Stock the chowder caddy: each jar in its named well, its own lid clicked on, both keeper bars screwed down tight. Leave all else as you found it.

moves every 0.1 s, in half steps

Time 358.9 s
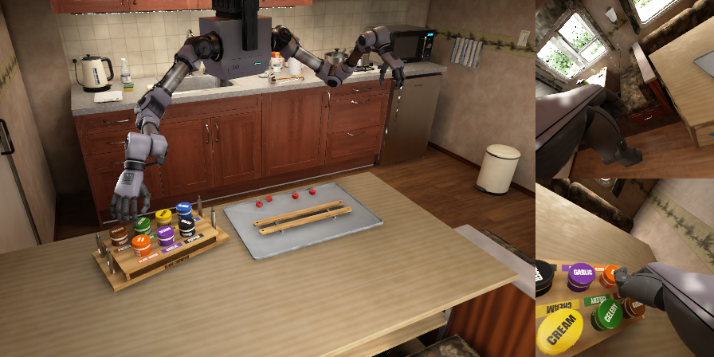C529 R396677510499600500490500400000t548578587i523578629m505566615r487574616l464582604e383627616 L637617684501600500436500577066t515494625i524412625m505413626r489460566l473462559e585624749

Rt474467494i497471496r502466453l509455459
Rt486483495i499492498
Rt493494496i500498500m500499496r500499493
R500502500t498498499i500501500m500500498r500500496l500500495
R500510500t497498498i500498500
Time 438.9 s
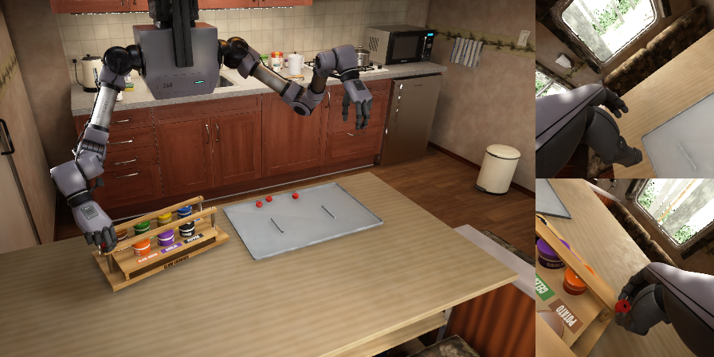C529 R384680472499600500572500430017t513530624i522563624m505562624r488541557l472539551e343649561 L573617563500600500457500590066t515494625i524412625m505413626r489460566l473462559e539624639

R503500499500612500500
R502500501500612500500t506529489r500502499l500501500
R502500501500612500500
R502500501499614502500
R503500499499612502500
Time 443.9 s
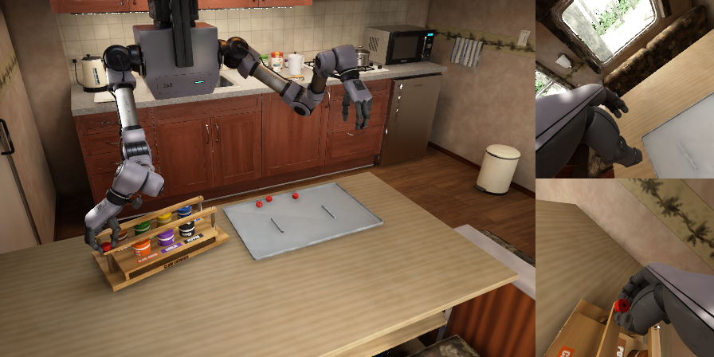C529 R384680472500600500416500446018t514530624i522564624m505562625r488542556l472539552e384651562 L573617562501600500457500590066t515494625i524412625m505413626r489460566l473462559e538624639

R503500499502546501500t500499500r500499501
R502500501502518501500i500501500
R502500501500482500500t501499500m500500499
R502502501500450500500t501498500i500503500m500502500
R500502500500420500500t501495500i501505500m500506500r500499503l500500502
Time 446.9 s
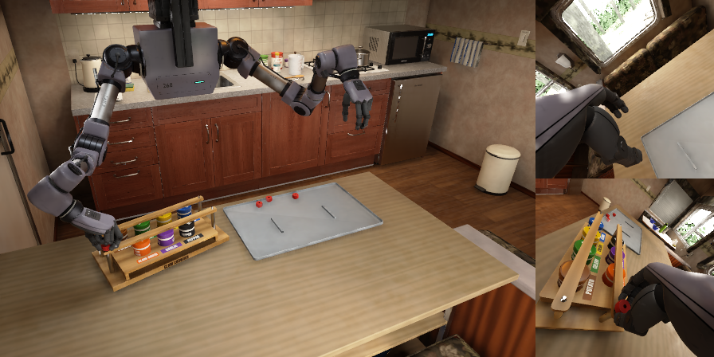C529 R384680472500600499598500522018t515529624i522562624m505561624r489540561l473538555e353636542 L573617562500600500457500590066t515494625i524412625m505413626r489460566l473462559e539624639

R502500501500586500500r500501497l500500498
R502500501501594498500
R502500501501592498500r500501498l500501498
R504500502498582499500
R504500502498562499500m500485493r500501498l500501498
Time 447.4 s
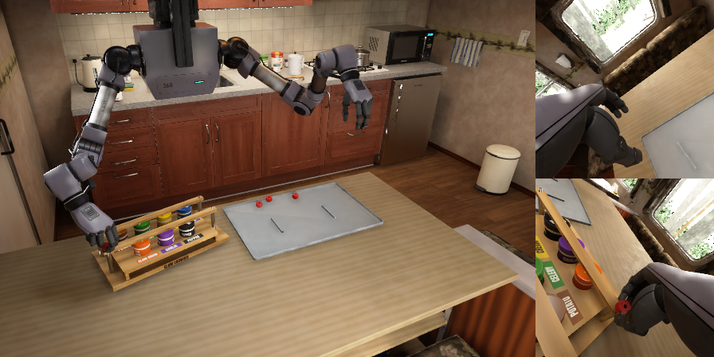C529 R384680472499600499586500450018t514529624i522562624m505562625r488541557l473538553e342647558 L573617562500600500457500590066t515494625i524412625m505413626r489460566l473462559e539624639

R502498501499538497500
hold
R501500498500504500500t505529489r500501499l500501499
hold
hold
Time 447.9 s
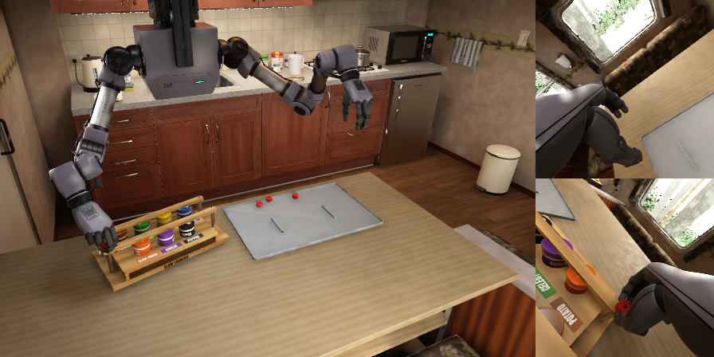C529 R384680472500600499580500441018t514529624i522562624m505562625r488543555l472539551e343649561 L573617562501600500457500590066t515494625i524412625m505413626r489460566l473462559e538624639

R502500501500542500500t505530488l500501500
R500500500500578500500t505531487i499491497m500484492
R498500499500566500500
R496500500
hold
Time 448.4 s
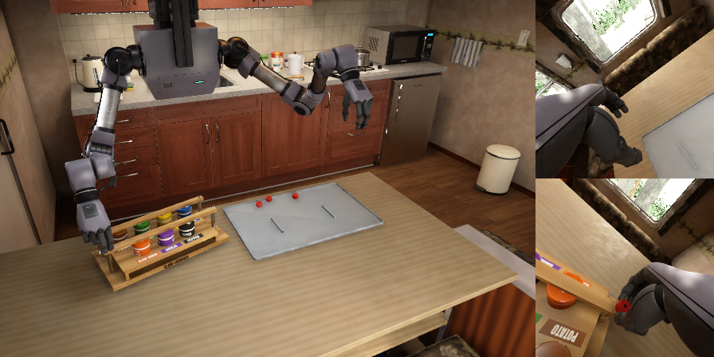C529 R384680472500600500553500415018t515530624i522563624m505563625r488543555l472540551e348653566 L573617562501600500457500590066t515494625i524412625m505413626r489460566l473462559e538624639

R496500500
R496500498i499490497m500482492
hold
R496500498499508502500
R496500498499544502500
R496500498500576500500
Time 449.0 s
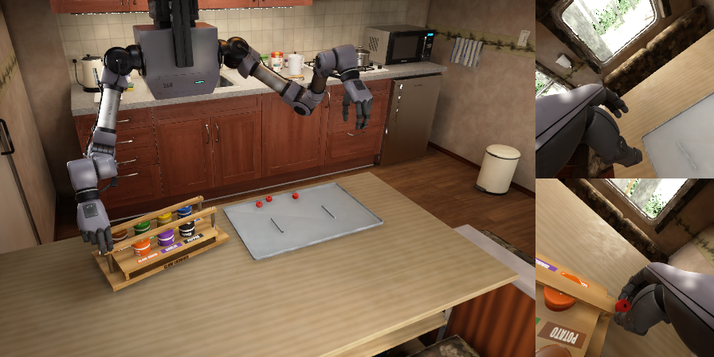C529 R384680472500600499543500410018t515530624i522563624m505562625r488543555l472540551e350655568 L573617563501600500457500590066t515494625i524412625m505413626r489460566l473462559e538624639

R496500500500562500500
hold
Rt506530488m500481491
hold
hold
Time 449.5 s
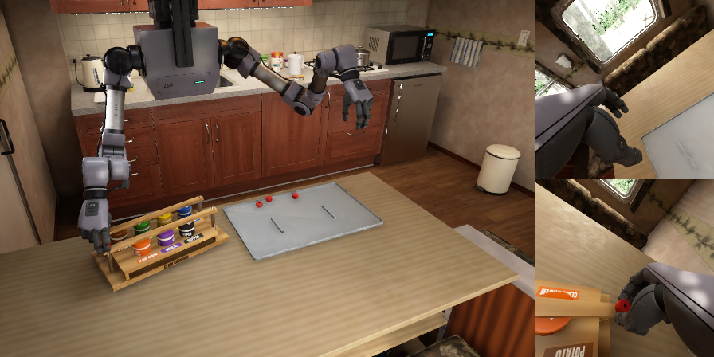C529 R384680472500600499518499402018t514530624i522563624m505563625r488543555l472540551e357657570 L573617562501600500457500590066t515494625i524412625m505413626r489460566l473462559e538624639

R496500500501544503500
R496500500501578503500
R498500499500564500500
R497500501
Rt509530488m500480490
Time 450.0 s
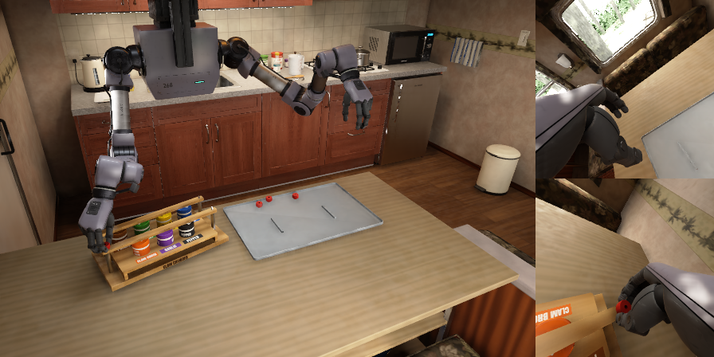C529 R384680472500600500480500402017t512530624i522561624m505563625r488543555l472540551e368657571 L573617562501600500457500590066t515494625i524412625m505413626r489460566l473462559e538624639

hold
hold
R500500500500520500500
R500500500500536500500
R500500500500530500500
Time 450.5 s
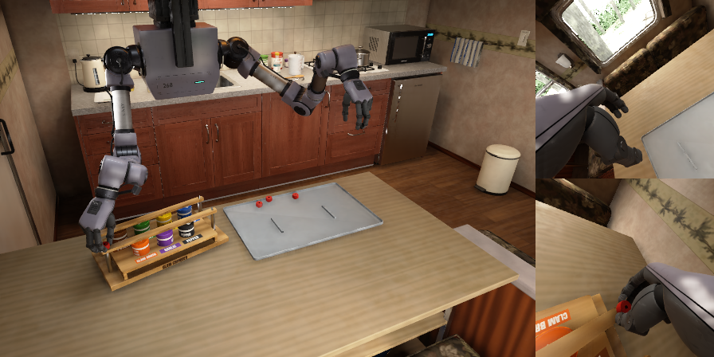C529 R383680472500600500466500406017t513530624i522560624m505564625r488543555l472540551e371657570 L573617562501600500457500590066t515494625i524412625m505413626r489460566l473462559e538624639

Rt510530487i499493497m500479489
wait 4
R503500499
Ri499494498
hold
hold
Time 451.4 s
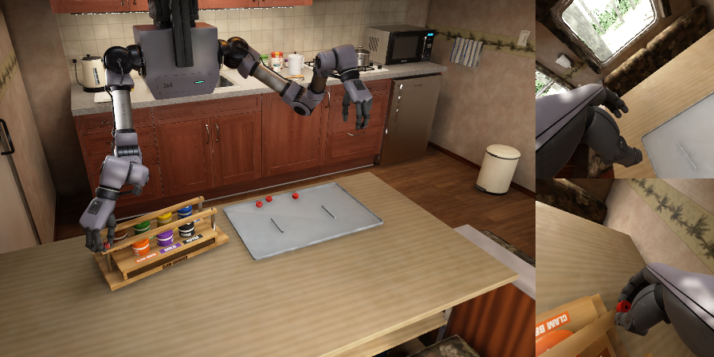C529 R383680472499600500464500407017t514530624i522560623m505564625r488543555l472540551e372657570 L573617562501600500457500590066t515494625i524412625m505413626r489460566l473462559e538624639

R502498501500522500500
R502498501500538500500
R503500499500530500500
hold
hold
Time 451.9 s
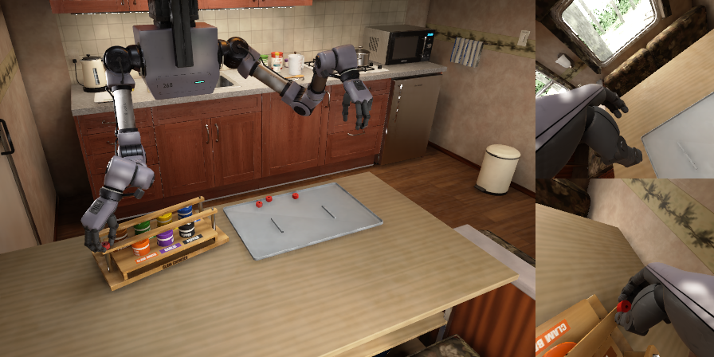C529 R384680472499600500449499414017t514531624i522561624m505564625r488543555l472540551e376656569 L573617562501600500457500590066t515494625i524412625m505413626r489460566l473462559e538624639

Rt510530488m500477488
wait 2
R500500500500520500500
R500500500500536500500
R502500501500528500500
hold
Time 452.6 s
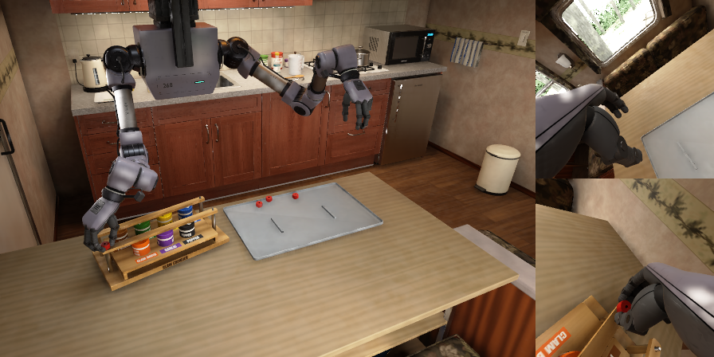C529 R384680472499600500437499422017t514530624i522560624m505564625r488543555l472540551e379655567 L573617562501600500457500590066t515494625i524412625m505413626r489460566l473462559e538624639

hold
R498500504502504501500t501522490m500476487
hold
Rt498521490i500497499m500476486
Rt498516494i500498500m500481491
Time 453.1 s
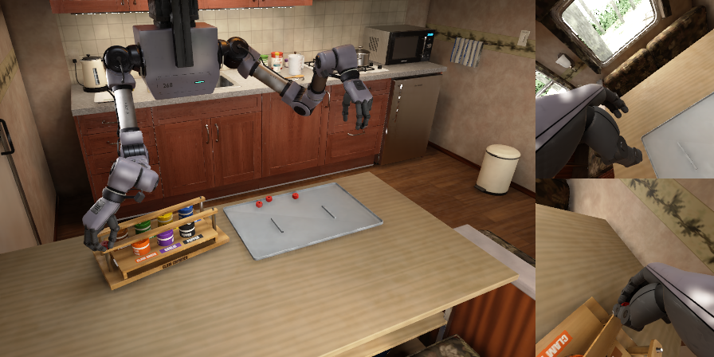C529 R383680472499600500435499424000t523546619i521557622m505561624r488543555l472540551e379654567 L573617562501600500457500590066t515494625i524412625m505413626r489460566l473462559e538624639

R503496504t498496502i500501500m500496498
R505492504t500489504m500506502
R503484504t500489504i500501500m500506502
R501480503t500491502m500505501
R500478500t500495501
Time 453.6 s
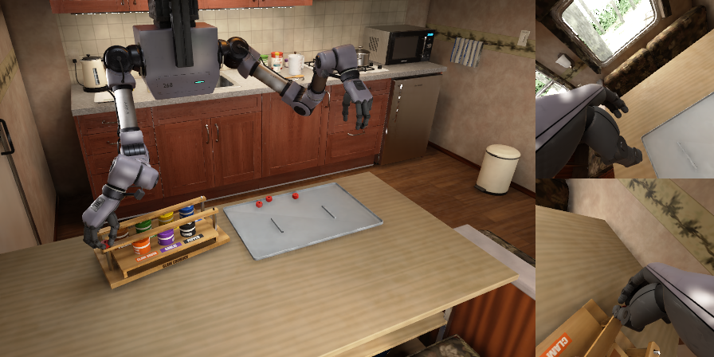C529 R384677472499600500435500424010t522537622i522559623m505564625r488543555l472540551e380654566 L573617563501600500457500590066t515494625i524412625m505413626r489460566l473462559e538624639

R500480500500498500500t498495501i500502501m500501500r500499503l500499502
R508478502500496500500t496495501i500503501r500499505l501498505
R516476503500492500500t494495502i500504502r500499505l501498506
R526476506500484500500t495496501i500504501r500499505l500499505
R532478506500474500500i500503501r500499505l500499504
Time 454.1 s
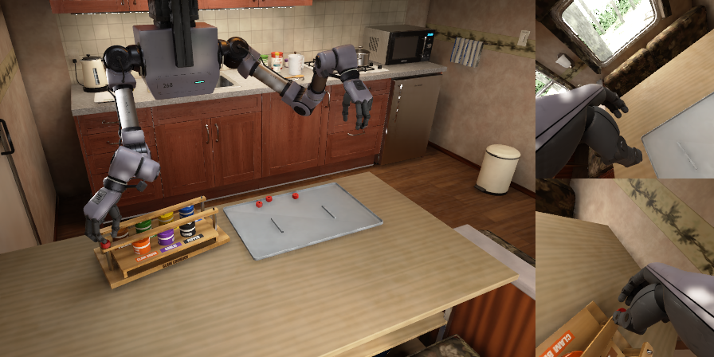C529 R387671473499600500440500420020t517530624i522563625m505565625r488542561l473538557e382653566 L573617562501600500457500590066t515494625i524412625m505413626r489460566l473462559e538624639

R537482506500466500500r500499505
R537484506500466500500t499498500i500503500m500502500r500499503
R532486506500476500500t499494500i501506500m500505500r500499502
R524490505500486500500t499494500i501506500m500506500
R516494503
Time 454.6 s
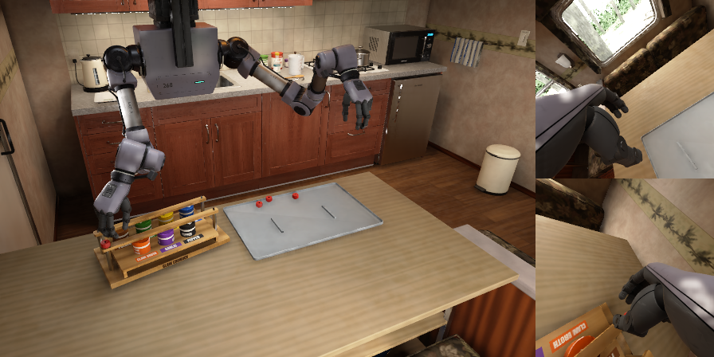C529 R395667474499600500459499409028t515526624i522568625m505568625r489540566l473537559e386654568 L573617562501600500457500590066t515494625i524412625m505413626r489460566l473462559e538624639

hold
Rt500499500
hold
B499501501
B495504508
B488509521
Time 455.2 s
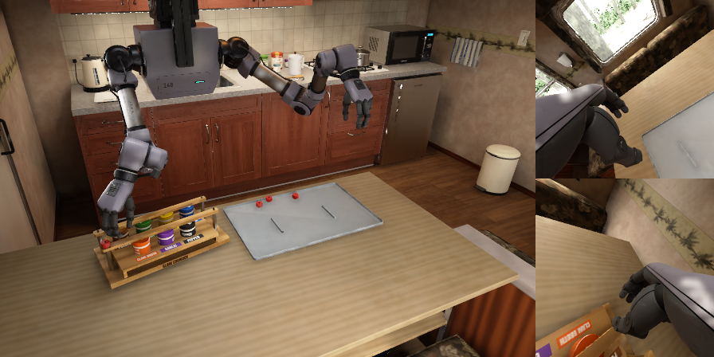C529 R399667475499600500462499407034t515523624i523571625m505572625r489540566l473537559e388653569 L574617566501600500456500590066t515494625i524412625m505413626r489460566l473462559e539624640

B478515536
B469521550
B462525560
B457528570
B453530575
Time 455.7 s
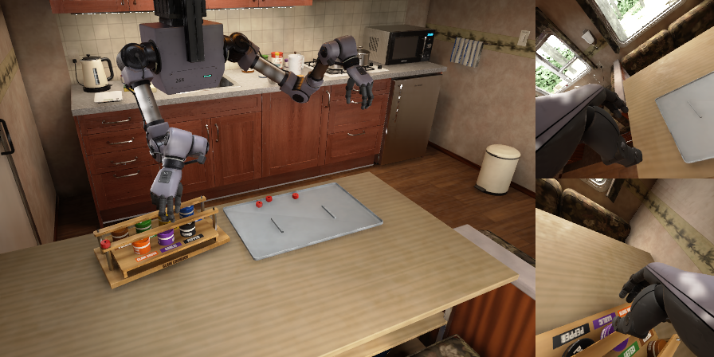C529 R434667498499600500482500402034t515523624i523571625m505572625r489540566l473537559e403653585 L587617622501600500439500579066t515494625i524412625m505413626r489460566l473462559e538624683

B452530577
B454529574
B456528571
B462525561
B469521550
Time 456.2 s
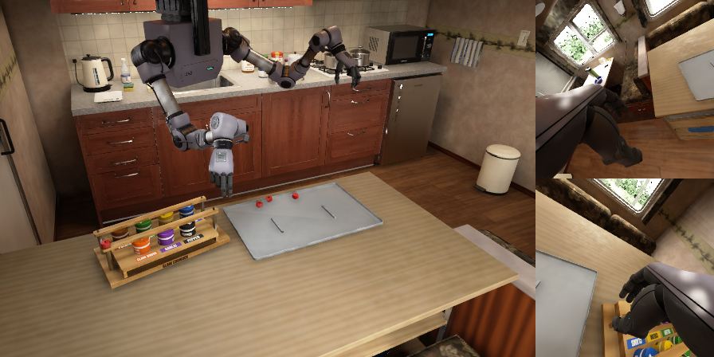C529 R469667534499600499506500400034t515523624i523571625m505572625r489540566l473537559e418653611 L587617692500600500421500561066t515494625i524412625m505413626r489460566l473462559e524624741

B478515537
B487509522
hold
hold
hold
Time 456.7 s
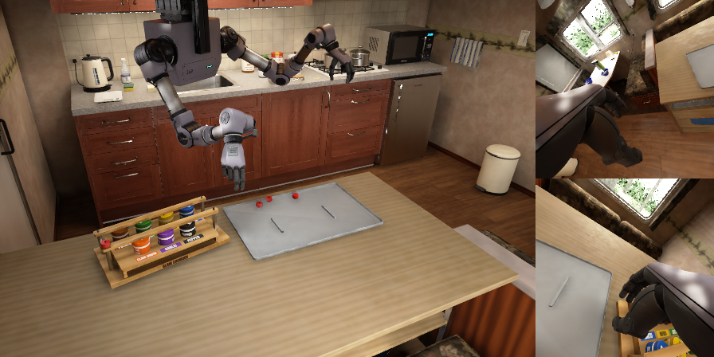C529 R476667542499600499512499401034t515523624i523571625m505572625r489540566l473537559e421653619 L585617707500600500418500557066t515494625i524412625m505413626r489460566l473462559e517624756

hold
hold
hold
R518504504
R534508507500496500500
